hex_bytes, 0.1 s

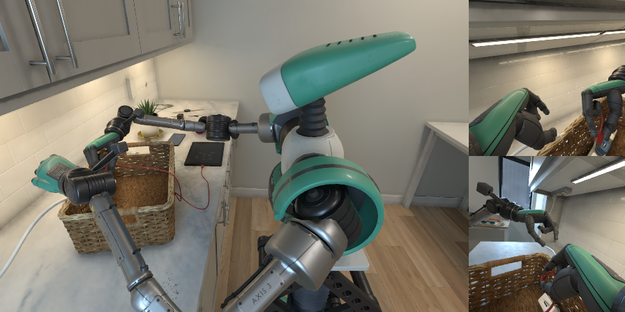R -369 402 639, 22 78 -58, -57 -38 -73, 2, tips 10 33 124, 17 56 126, 6 45 63, -10 43 56, -22 42 51. L -410 355 547, -36 71 61, 82 55 -16, 17, tips 15 -25 124, 15 -69 125, 7 -44 74, -10 -40 66, -21 -39 59. Base. Camera 1494, 0 47 88, 100 -1 0

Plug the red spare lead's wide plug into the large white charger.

80C7EE80285F77276EFFF8008008008008008008008008008008008008008008007E57FE80E7A884B807D35800800800800800800800800800800800800800800800800800800
